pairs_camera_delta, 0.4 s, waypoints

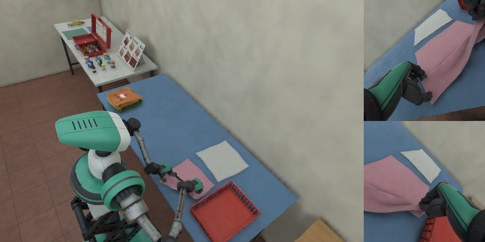R 71 422 1438, -4 69 72, 72 -49 50, 0, tips 15 45 123, 22 50 126, 4 51 126, -13 47 122, -28 49 109. L -106 368 1550, -5 69 73, -72 48 -50, 41, tips 15 -19 124, 21 -74 126, 4 -75 126, -13 -75 121, -27 -77 109. Base. Camera 1395, 7 -71 -70

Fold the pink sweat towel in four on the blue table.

R: thumb thumb_x=+5 thumb_y=+37 thumb_z=-23 index index_x=-4 index_y=-24 index_z=-13 middle middle_x=+1 middle_y=-13 middle_z=-7 ring ring_x=+0 ring_y=+0 ring_z=+0 little little_x=+0 little_y=+0 little_z=+0 | L: position x=-1 y=+9 z=+10 rotation rx=+0.3 ry=+1.9 rz=+1.8 grip=+1 thumb thumb_x=+0 thumb_y=+0 thumb_z=+0 index index_x=+0 index_y=+0 index_z=+0 middle middle_x=+0 middle_y=+0 middle_z=+0 ring ring_x=+0 ring_y=+0 ring_z=+0 little little_x=+0 little_y=+1 little_z=+0 | base forward=+0 left=+0 turn_left=+0.0
